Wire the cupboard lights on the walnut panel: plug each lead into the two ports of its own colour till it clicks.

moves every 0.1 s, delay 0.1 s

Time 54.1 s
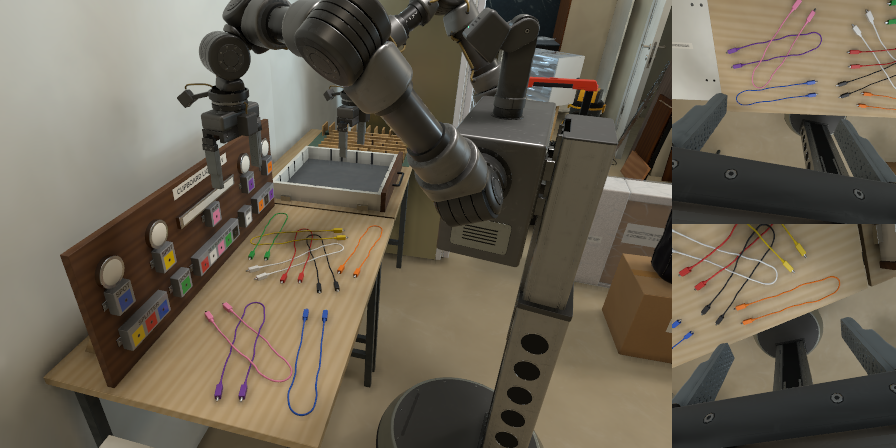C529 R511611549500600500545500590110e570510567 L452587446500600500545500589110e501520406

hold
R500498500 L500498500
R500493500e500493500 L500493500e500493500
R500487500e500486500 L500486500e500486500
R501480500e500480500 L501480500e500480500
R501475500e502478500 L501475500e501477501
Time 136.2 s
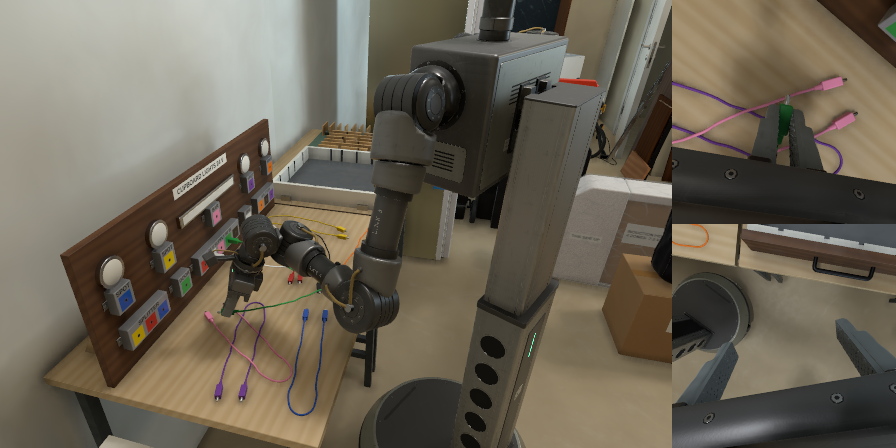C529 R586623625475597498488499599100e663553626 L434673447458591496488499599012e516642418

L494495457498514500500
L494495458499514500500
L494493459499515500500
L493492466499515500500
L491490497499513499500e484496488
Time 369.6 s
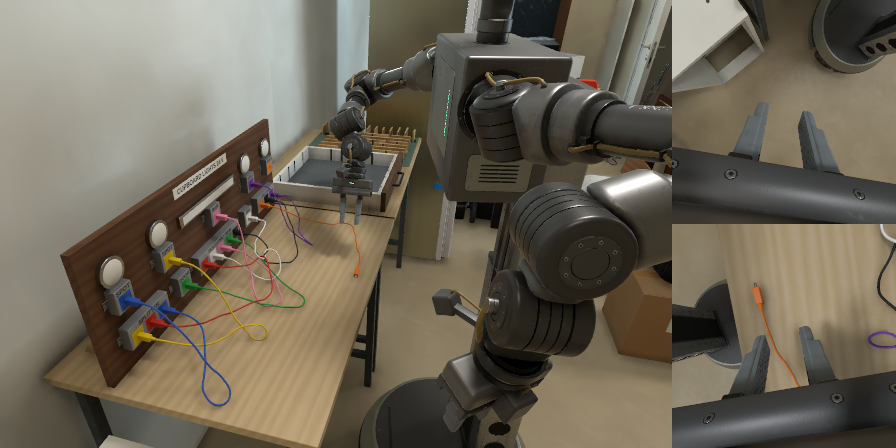C529 R510662529490590458403500524032e522586619 L538623339489597523591500541032e602534332

R513526473499499500500e496529479
R509520479499499500500e498521485
R505512487499499501500e500512491
hold
hold
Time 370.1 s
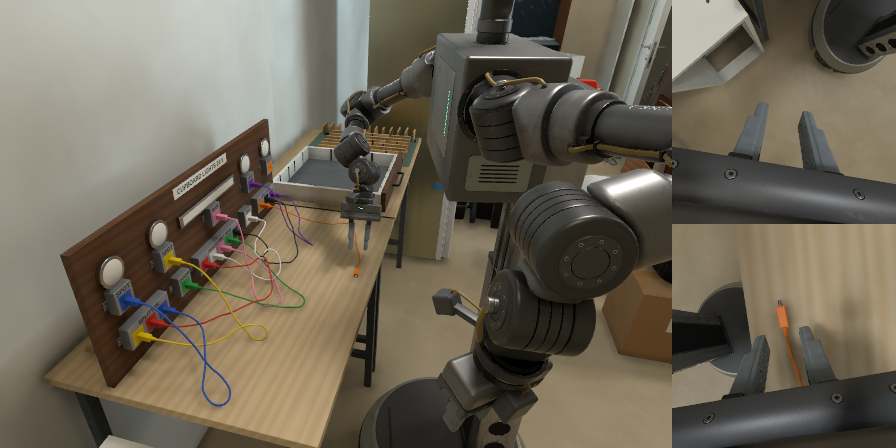C529 R515674516491590456402500521032e520599609 L538623339489597523591500541032e602534332

R500500501
hold
R500501500
R499505498
R499511495501501499500
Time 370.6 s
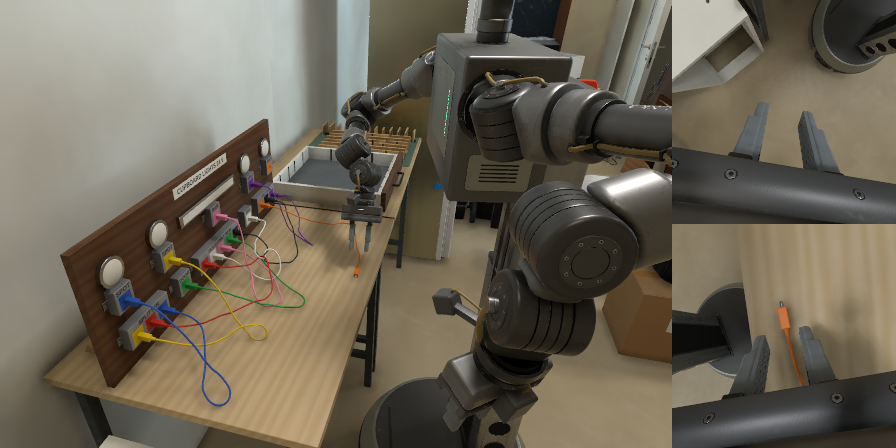C529 R515674516491589456402500521032e520599609 L538623339489597523591500541032e602534332

R499518492502501499500
R498523491
R498523490501500500500
R498521492
R499517493
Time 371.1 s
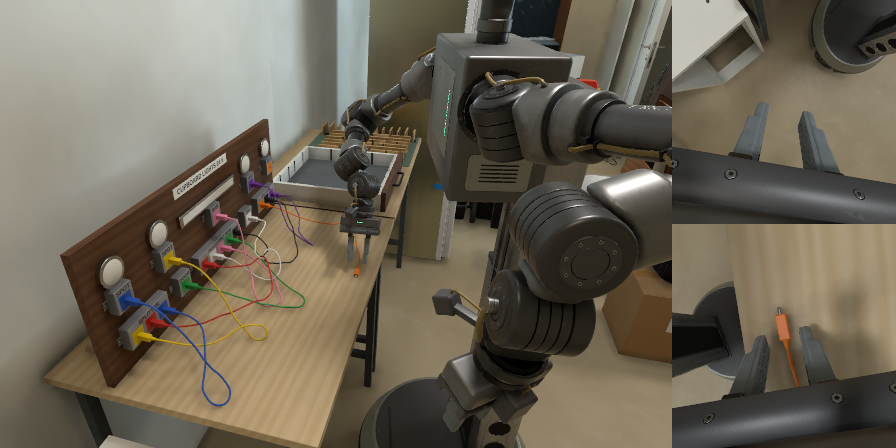C529 R514684512491590458402501522032e520606604 L538623339489597523591500541032e602534332

R499514495
R499507496
hold
hold
R501500501500500500468
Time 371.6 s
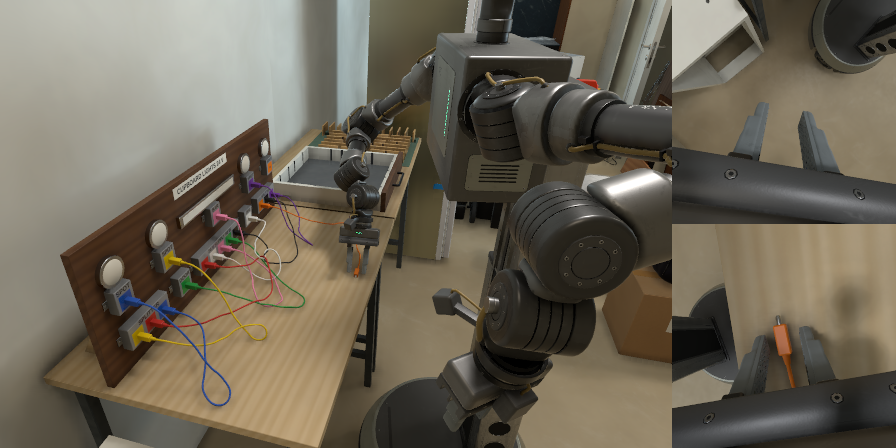C529 R514689509491590458402500522032e521609601 L538623339489597523591500541032e602534332

hold
hold
hold
hold
hold
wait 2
